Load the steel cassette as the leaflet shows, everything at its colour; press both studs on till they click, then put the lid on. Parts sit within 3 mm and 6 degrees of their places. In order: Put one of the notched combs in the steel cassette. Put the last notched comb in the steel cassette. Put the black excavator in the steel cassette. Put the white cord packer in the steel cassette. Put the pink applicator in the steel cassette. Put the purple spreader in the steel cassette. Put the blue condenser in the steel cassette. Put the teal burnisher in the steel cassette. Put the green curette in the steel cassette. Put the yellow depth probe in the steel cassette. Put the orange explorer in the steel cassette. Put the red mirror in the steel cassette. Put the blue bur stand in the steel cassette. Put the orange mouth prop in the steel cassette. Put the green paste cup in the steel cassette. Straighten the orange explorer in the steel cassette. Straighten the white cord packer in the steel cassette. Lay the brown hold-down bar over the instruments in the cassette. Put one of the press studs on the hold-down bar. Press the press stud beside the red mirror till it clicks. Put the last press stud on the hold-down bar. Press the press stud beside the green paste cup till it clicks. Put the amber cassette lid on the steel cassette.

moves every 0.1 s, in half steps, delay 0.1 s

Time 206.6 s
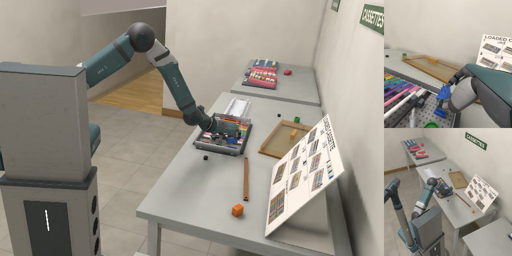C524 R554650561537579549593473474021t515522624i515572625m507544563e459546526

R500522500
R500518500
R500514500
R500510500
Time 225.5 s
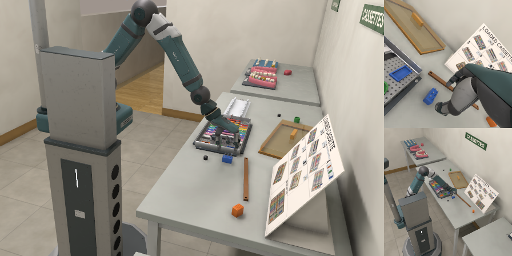C524 R546646533506600498596494471032t515515624i515579626m506544574e459528555

hold
hold
hold
R507514507503502500500
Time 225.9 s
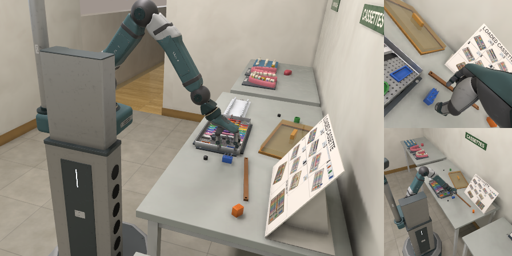C524 R546646533506600498596494472032t515515624i515579626m506544574e459528555

R513528513504504499500
R511544511504502499500
R504552504
R500546500
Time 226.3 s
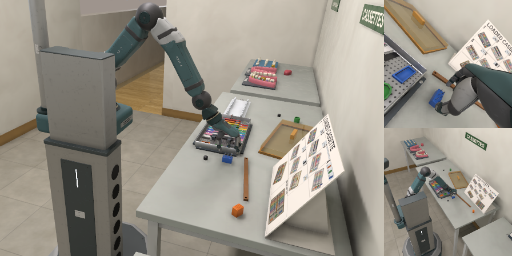C524 R548653535506600501595494470032t515515624i515579626m506544574e464531554

R500532500
R500516500
hold
R499500499
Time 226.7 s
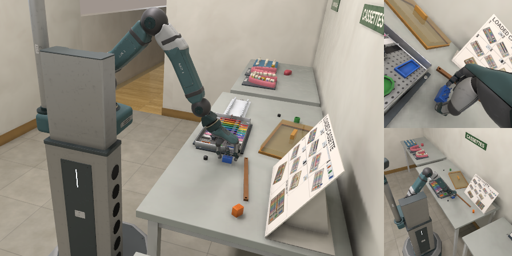C524 R548659535506600501595494470032t515515624i515579626m506544574e468535553

Rt500505500i500495500
hold
Rt500505500i500494499
Rt500504500i500494499
Rt500503500i500495500
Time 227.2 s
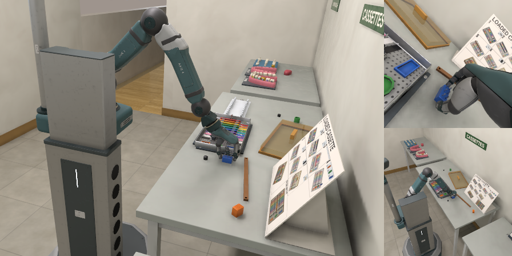C524 R548659535506600501595494470025t515519624i515575626m506544574e468535553

Rt500503500i500499500
Rt500502500i500498500
Rt500506499i500494499m501500498
Rt500509498i501490498m501500497
hold
Rt501510498i502489498m500500497
Ri501490498m500500497
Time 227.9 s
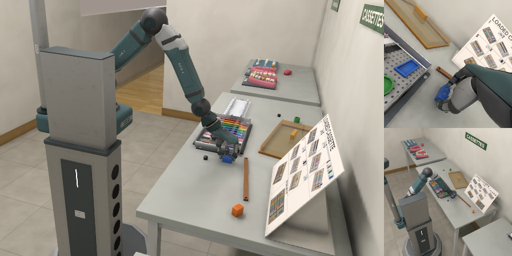C524 R548659535506600501595494470022t515521624i515571625m507544571e468535553

Rm500500497
R500498500m500500497
R500484500
R500468503501502499500m500500497
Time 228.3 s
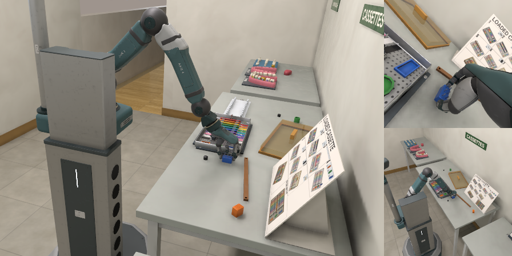C524 R548659535506600501595494470021t515521624i515571625m507544568e468535553

R501450513503502494500
R506442528506502489500m500500497
R511452557508500483500
R517470582511498480500
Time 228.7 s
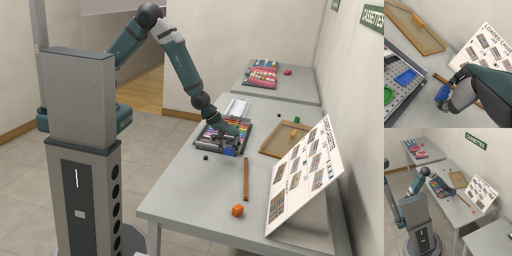C524 R548650538510599502595491469022t515521624i515571625m507544565e463530556

R519488586513498479500m500501499
R517498579513498482500
R513502561510496487500
R510500544507496490500
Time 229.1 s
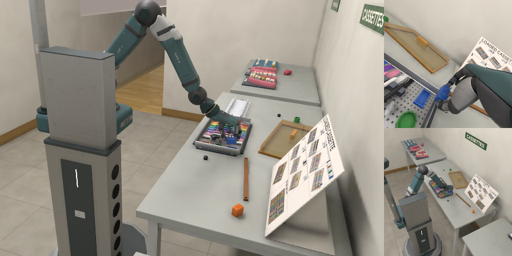C524 R552646554524596510593480469022t515521624i515571625m507545563e462529561

R504500524
hold
hold
hold
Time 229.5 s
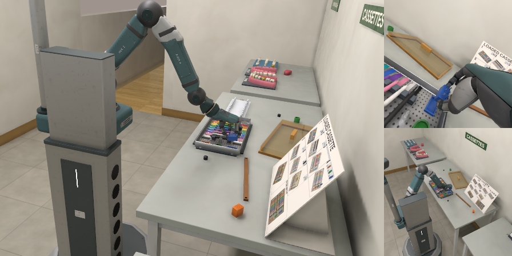C524 R554646560528595513592477469022t515521624i515571625m507545563e463530563

R503518503499498499500
R504536504497496500500
R503546503
R501540501497498500500
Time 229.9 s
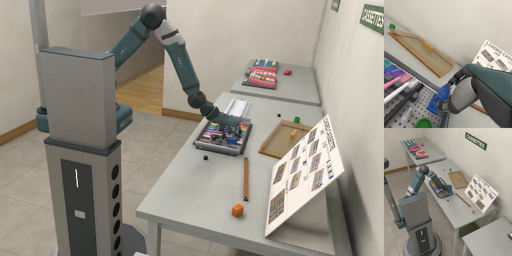C524 R554651560528595513593476471022t515521624i515571625m507545563e466532563

R500526500
R500512500
R499506496
R497502492500502500500
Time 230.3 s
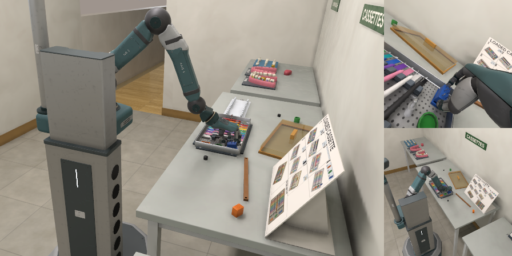C524 R554656560528595512593476472022t515521624i515571625m507545563e470535563

R493500493
R493500499
R497504500501500507500
R503508500501500516500
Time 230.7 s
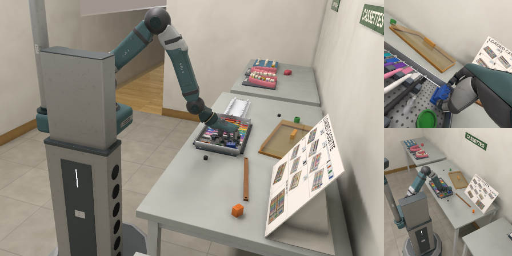C524 R554656560528595512593476471022t516521624i515571625m507545563e470535562

R508510500501500524500
R511510503501498527500
R508508506501498518500t498509499i501489498
R506504506
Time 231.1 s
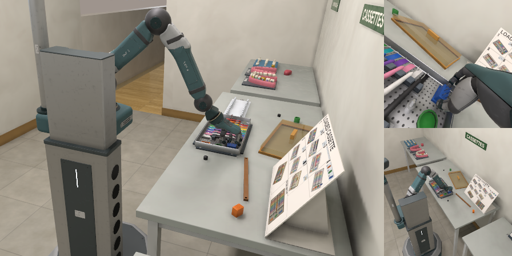C524 R555658560512598513596492472022t516522624i515572625m507545563e471536562

R503502506
R501502501500500500500
hold
R500502500t501510498
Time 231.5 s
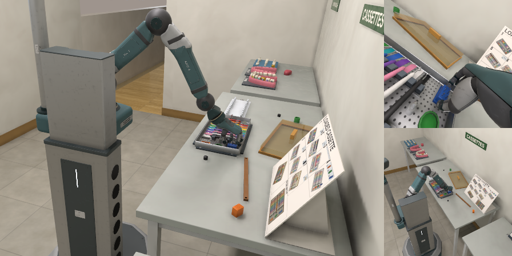C524 R555658561511598514596494472022t515521624i515571625m507545563e471536563

R500502500500500500500t500508499i501492499
Rt500503500i500497500
Rt500499500i500501500
Rt500497500i500503500
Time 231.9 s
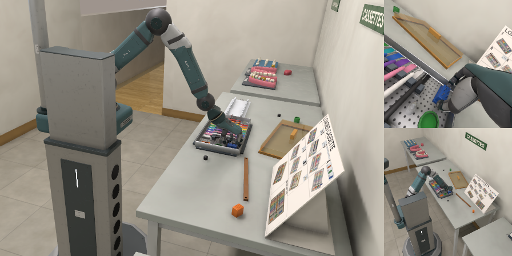C524 R555658561510598514596494472023t515521624i515572625m507545563e471536563

Rt500496500i500504500
Ri500503500
Ri500503500
R501500501i500503500
Ri500504500
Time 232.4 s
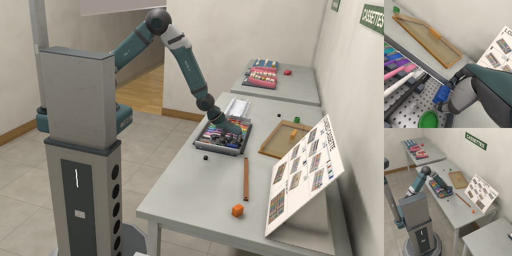C524 R555658561511598514596493472027t515517624i515573625m507545563e471536563

hold
R501498501i500504500
R501484501i500505500
R503466500t500502500i500502501m500499511
R506448506496494501500m500499508
R510442513492486500500
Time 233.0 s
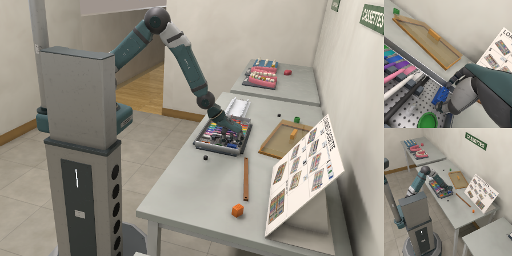C524 R555655561511598514596494472029t515517624i515577625m507544564e469534563

R520458525486478500500i500498500m499500504
R528480537483474500500
R534496542482470501500
R534500545482470501500
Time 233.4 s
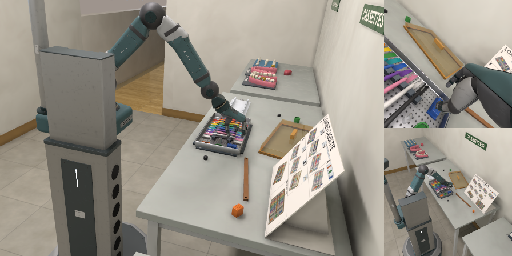C524 R559646565509599506599492486026t515518625i515575626m506543573e466532565

R534500545482470499500
R534500545482470499500
R535500547482470499500
R534500545482470499500
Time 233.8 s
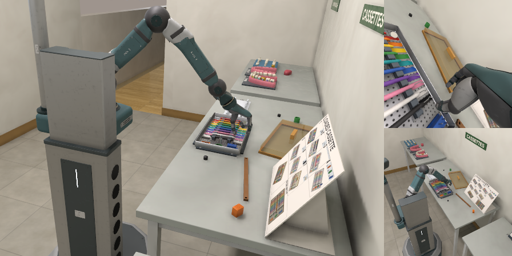C524 R566646573508599495599492509026t515518625i515575626m506543574e470535569

R533500547482470499500
R533502547482470499500
R535502547482470496500
R535502547482470496500
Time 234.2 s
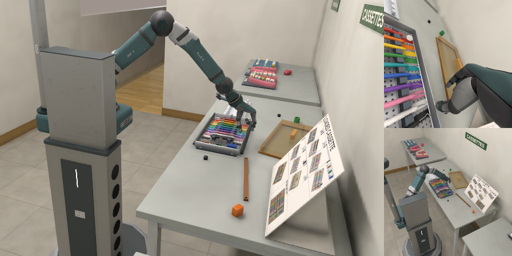C524 R574646582511598483595495532026t515518625i515575626m506543574e474539573

R533500547482470496500
R531500545483472497500
R531500542483474497500
R528502537484476496500
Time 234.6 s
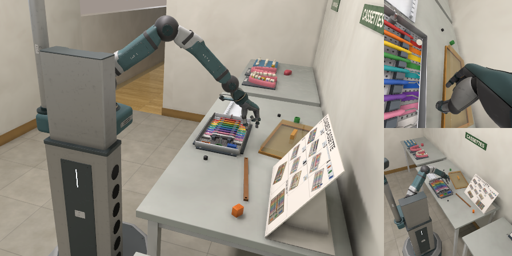C524 R581647591518595473586498551026t515518625i515575626m506543574e479544577

R521502530489482497500
R513500521493488499500
R507498513496494499500
hold
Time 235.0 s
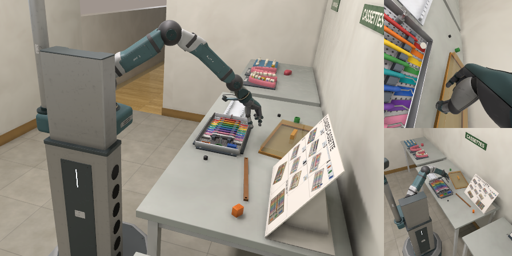C524 R586647597523592468578502563026t515518625i515575626m506543574e481548580

hold
hold
R499500501500500500500 B498500499
B493500499
B486500499
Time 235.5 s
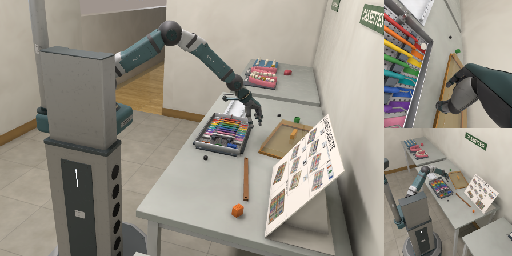C524 R587647597524591467577502563026t515518625i515575626m506543574e482548580

B477500499
B469500499
B462500498
B456500498
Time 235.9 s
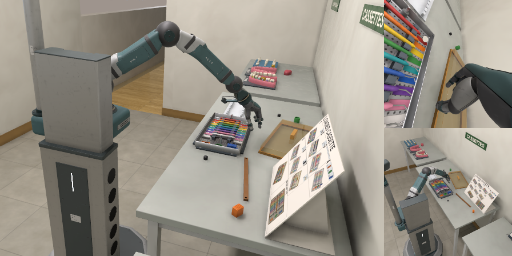C524 R584647588524591467578503563026t515518625i515575626m506543574e479548571

B450500497
B444500497
B439500496
B434500496
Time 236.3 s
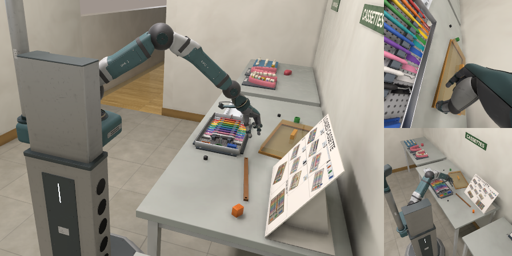C524 R579647567523591467578503562026t515518625i515575626m506543574e474548551

B431500495
B428500495
B426500495
B425500495
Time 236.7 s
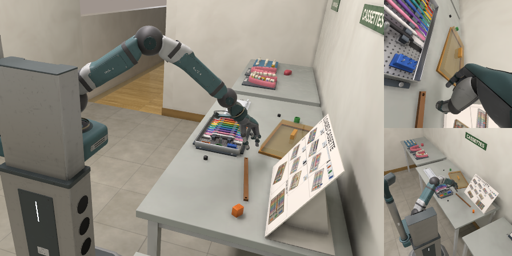C524 R571647538523591467579502562026t515518625i515575626m506543574e466548523

B425501495
B426501495
B427500496
B430500498
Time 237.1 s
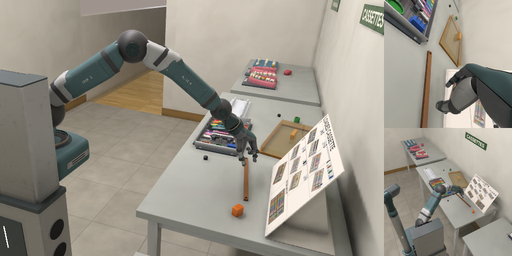C524 R562647505523591466580502560026t515518625i515575626m506543574e456548492

B433500496
B437500495
B441500496
B447500496
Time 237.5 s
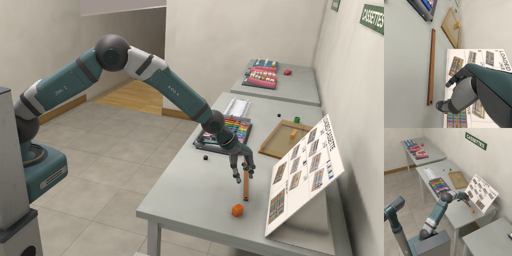C524 R553647477522591466580502560026t515518625i515575626m506543574e448548465

B453500497
B460500497
B467500498
B474500498
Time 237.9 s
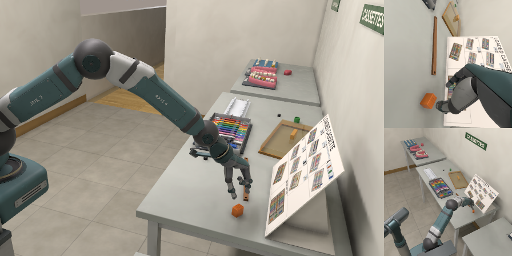C524 R547647456522591466581502559026t515518625i515575626m506543574e441548445

B482500499
B490500499
hold
hold
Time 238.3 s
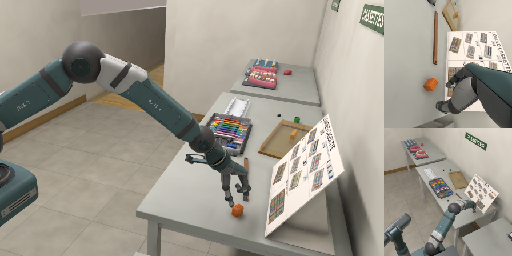C524 R544647447522592466581502558026t515518625i515575626m506543574e439548437

hold
hold
R503504514500496500500
R507508527497492500500
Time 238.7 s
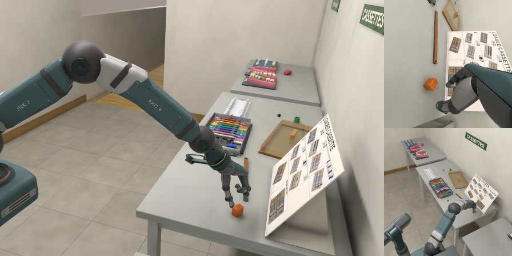C524 R545647447522591466581502558026t515518625i515575626m506543574e439548437

R507510533497492500500
R506510528497492500500
R504504518
hold
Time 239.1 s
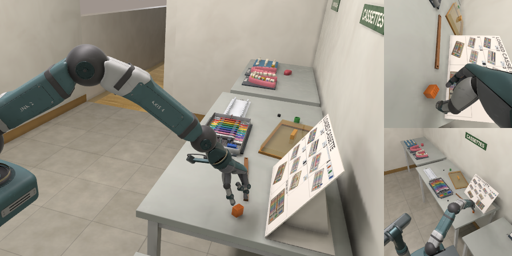C524 R546648453524591465578504563026t515518625i515575626m506543574e440550439

hold
hold
R500512500
R500526500
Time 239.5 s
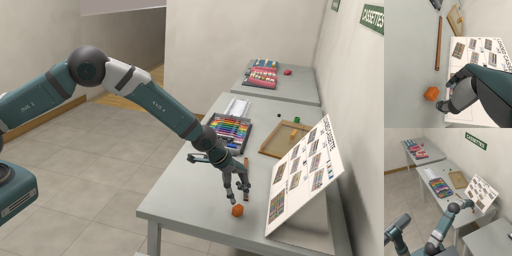C524 R546649454524591465577504563026t515518625i515575626m506543574e440551440

R500534500
R500534500
R500530500
R500524500
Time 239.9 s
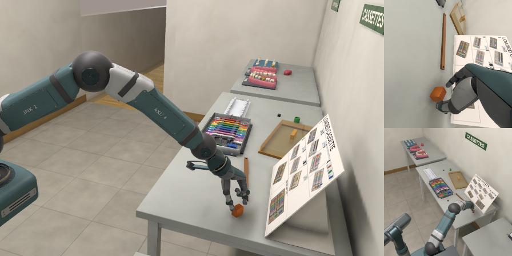C524 R546656454524591465577504563026t515518625i515575626m506543574e443554440

hold
hold
hold
Rt500505500i500494500
R500500500
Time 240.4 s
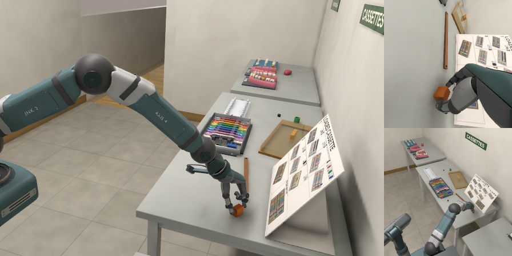C524 R546658454524591465577504563026t515518625i515575626m506543574e444555440

Rt500505500i500494500
Rt500505500i500493500
Rt500505500i500493500
Rt500501500i500496500
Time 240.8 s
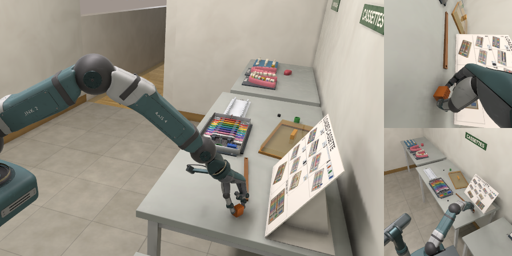C524 R546658454524591465577504563018t515523625i515569626m506543574e444555440

Rt501504499i501495498
Rt501508498i501491497m500500498
Rt501512497i501489497m501500497
hold
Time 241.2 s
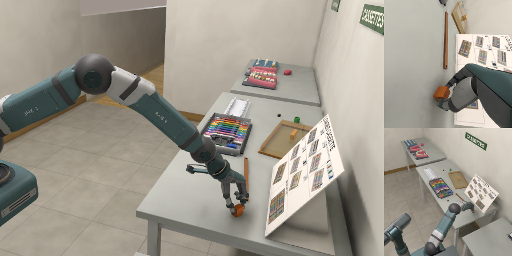C524 R546658454524591465577504563016t515524625i515567625m506543574e444555440

Rm500500497
Ri502489497m500500497
Rm500500497
hold
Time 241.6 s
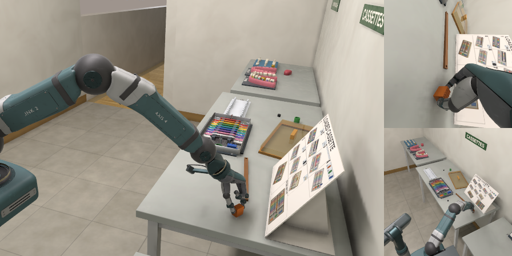C524 R546658454524591465577504563015t515525624i515567626m506543570e444555440

Rm500500497
R500492500
R499476499
R490460490500502500500m500500497
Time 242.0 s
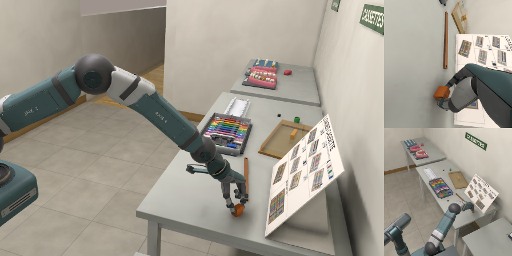C524 R546657454524591465577504563015t515525624i515567625m507543566e443555440

R476452473501506501500
R459458453501510504500
R443476432501512507500m500501499
R433490420501516507500
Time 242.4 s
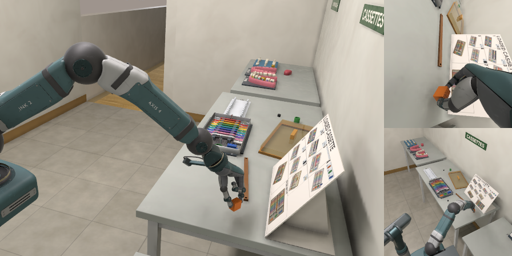C524 R542649449522591465580504560015t515525624i515567625m507543564e438547438

R431496417501516507500
R430496414501518507500
R430496414503518508500
R430496414503520508500
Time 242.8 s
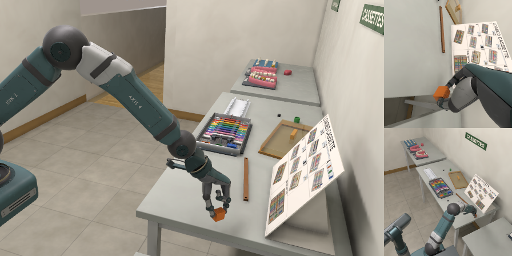C524 R527647433514592465586507551016t515525624i515567625m507544563e430538431

R430496414501520507500
R432496412501520507500
R430496411503522508500
R430496411503524508500
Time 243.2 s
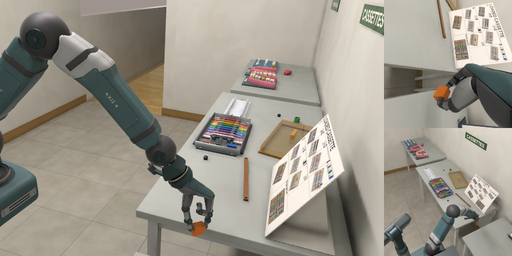C524 R512647416504594465592510539016t515525624i515567625m507544563e422531425

R430496414501524507500
R429496412503524506500
R430496411503526506500
R430496411504526507500
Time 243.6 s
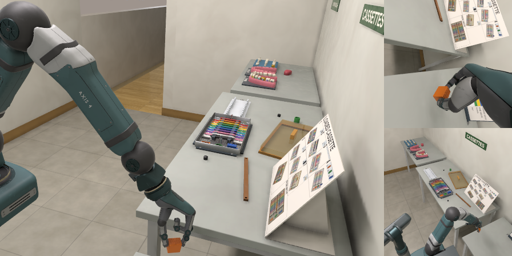C524 R497646399494594468596513523016t515525624i515567625m507544563e414527419

R430496411504526507500
R429496410503528506500
R429496410503528506500
R432498412503528506500
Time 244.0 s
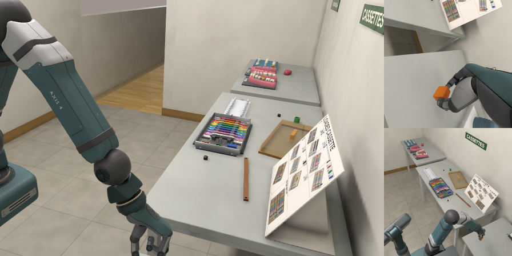C524 R482645382485595473598517504016t515525624i515567625m507544563e407524414

R438498421503526506500
R448496434504522504500
R462496451503516503500
R476498468501510501500
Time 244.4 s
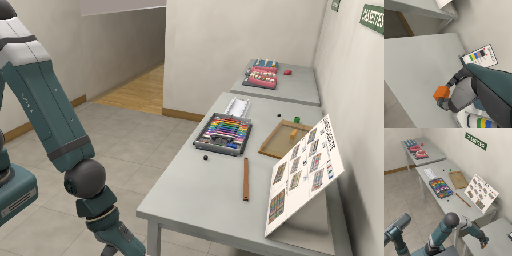C524 R469645368477595479597520487016t515525624i515567625m507544563e402523410

R489500483
hold
hold
hold
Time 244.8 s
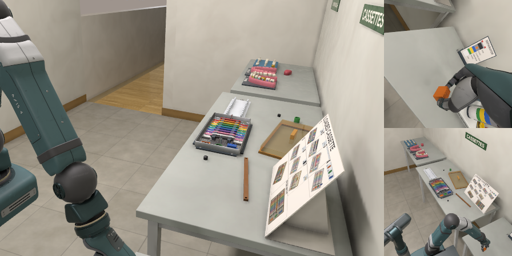C524 R465645364475595481596521482016t515525624i515567625m507544563e401523409

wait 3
R499500499
R499500499500500500500
hold
hold
B503500501
B512500504
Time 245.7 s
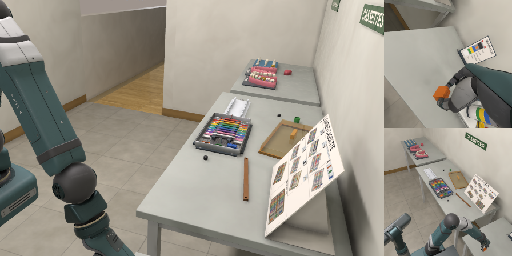C524 R465645363475595480596521482016t515525624i515567625m507544563e401523409

B525500509
B539500514
B550501518
B558501521
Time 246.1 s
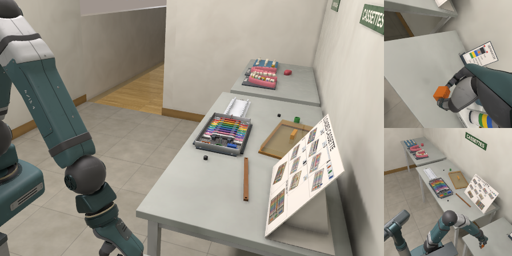C524 R469645374476595480596521484016t515525624i515567625m507544563e404523418

R501498501 B564501523
B566501523
B565502523
B560501521
